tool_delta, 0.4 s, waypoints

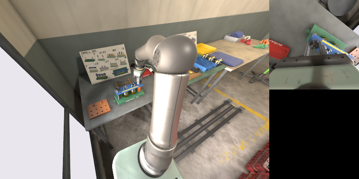R 39 473 546, 0 100 0, -45 0 -89, 31. Base. Head -22 46. Camera 599, 0 72 69, 100 0 0

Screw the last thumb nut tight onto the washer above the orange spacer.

R500500500500500517488 B500500500 E500500
